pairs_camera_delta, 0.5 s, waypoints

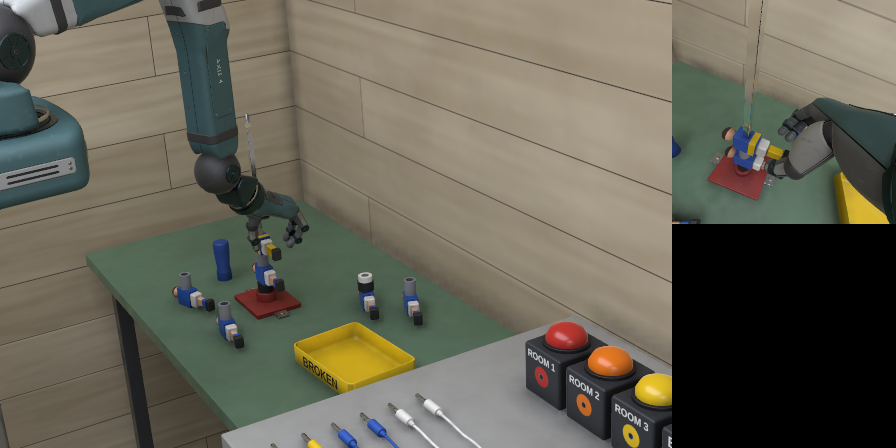R -113 31 2010, -9 73 68, 92 -20 34, 43, tips 15 18 124, 22 76 125, 4 76 125. Base. Camera 1600, -8 -93 -37

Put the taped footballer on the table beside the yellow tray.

position x=-20 y=-1 z=+41 rotation rx=-0.4 ry=-3.9 rz=-1.6 thumb thumb_x=+0 thumb_y=-1 thumb_z=+0 index index_x=+0 index_y=+1 index_z=+0 middle middle_x=+0 middle_y=+1 middle_z=+0 | base forward=+0 left=+0 turn_left=+0.0
